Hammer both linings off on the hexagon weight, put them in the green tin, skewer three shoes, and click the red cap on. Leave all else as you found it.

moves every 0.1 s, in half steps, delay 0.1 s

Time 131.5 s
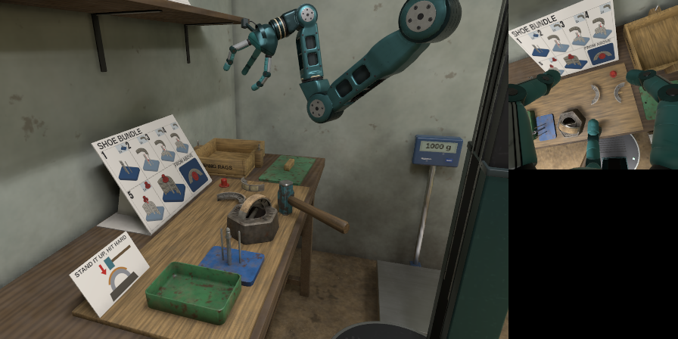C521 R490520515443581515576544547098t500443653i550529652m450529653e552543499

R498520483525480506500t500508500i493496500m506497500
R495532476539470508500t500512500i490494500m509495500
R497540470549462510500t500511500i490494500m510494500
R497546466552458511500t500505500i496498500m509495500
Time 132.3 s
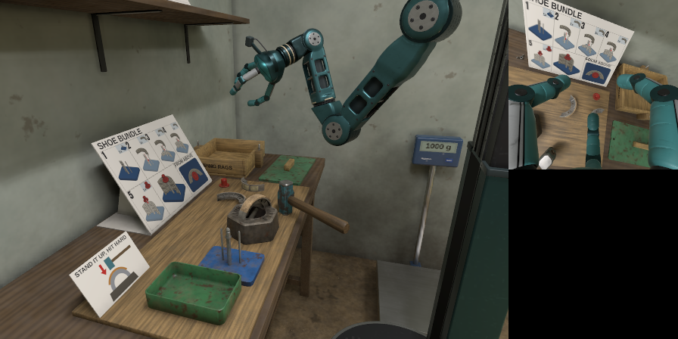C521 R489533505425561527542511590070t500457652i538522652m463522653e563558485

R498546468554458510500t500498501i502501501m498501501
R498546468554458510500
R500546467554456510500
R500544467553456512500t500499500
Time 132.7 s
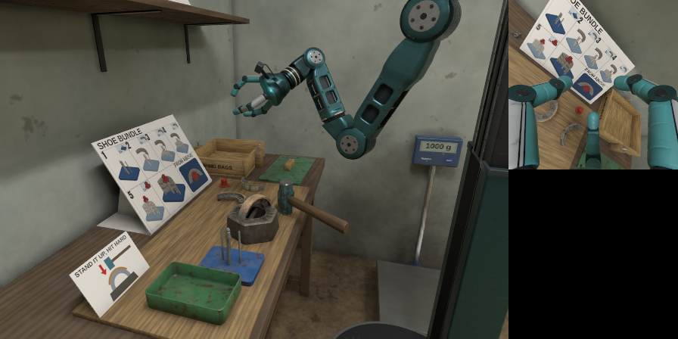C521 R488542498413544523513475596066t500459652i536521652m464521653e571565476

R498544468553456512500
R498544468554458510500
R500542467554458510500
R501542469554456510500
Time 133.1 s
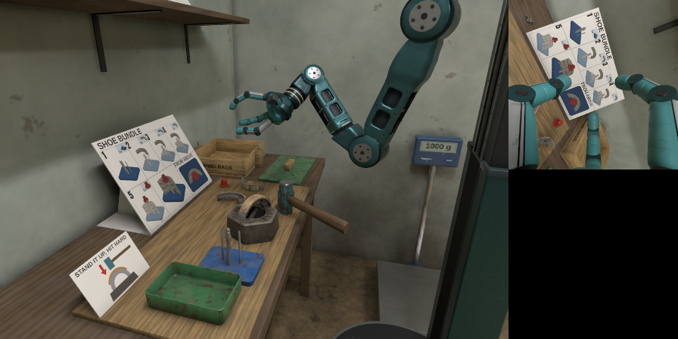C521 R488551491405530508488439579067t500458653i536521652m463521653e578568469

R501540471553456508500
R501538471553454508500
R501538471553454508500
R503534470552454506500
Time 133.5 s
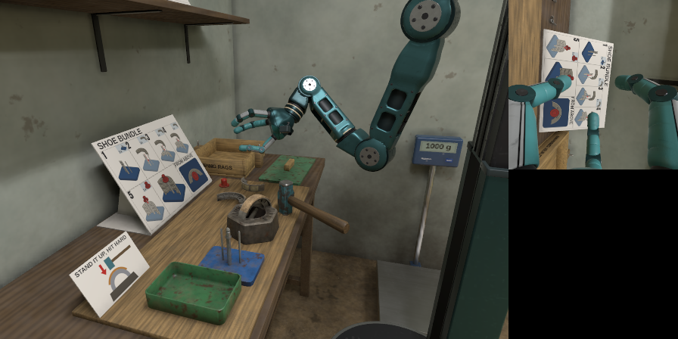C521 R488559484404524490474416548067t500458653i536521652m463521653e581569466

R504532471551456504500
R504528471553454504500
R504526471553454504500
R505524473552454502500
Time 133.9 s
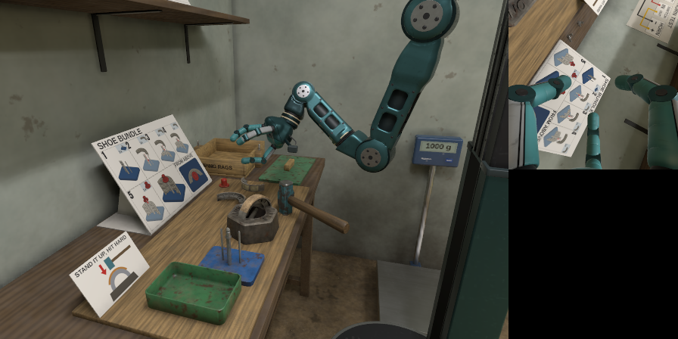C521 R489567477411530465469405497068t500458653i536521652m463521653e580569465

R507524472551452500500
R507520472550452498500
R508518474550454498500
R509516473550454498500
